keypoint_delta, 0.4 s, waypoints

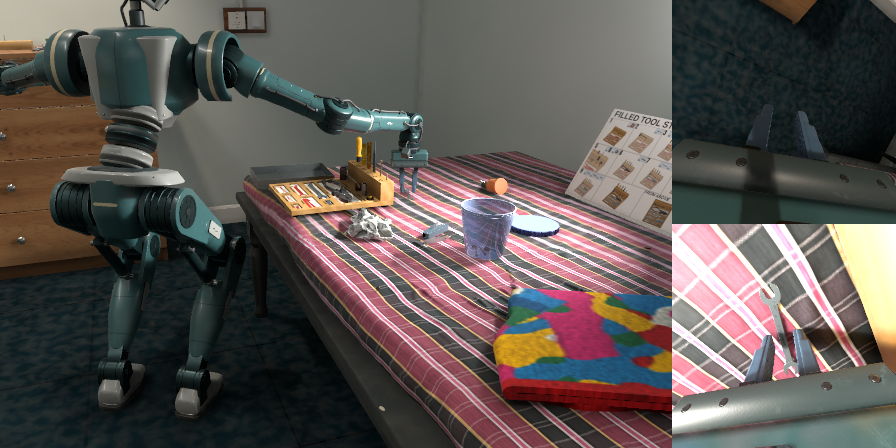R 228 552 1839, 1 100 -1, -100 1 2, 25. L -747 393 2142, 6 94 34, 87 -22 45, 28. Base. Camera 575, 0 34 94, 100 0 0

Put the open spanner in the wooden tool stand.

R500516500501499499501499499 L500500500
